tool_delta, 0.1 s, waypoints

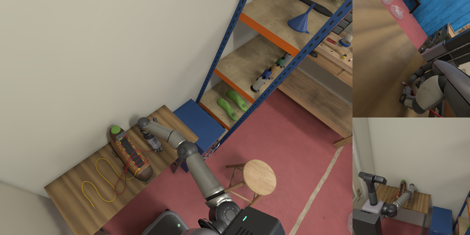R 54 1039 415, 0 100 0, 72 0 -69, 5, tips 15 27 90, 15 52 92, 6 37 62, -8 33 56. Base. Camera 1043, 14 84 52, 99 -17 0

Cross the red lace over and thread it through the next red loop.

R482500493500498500499t500501500i500500500m500500500r500500499 B500500500
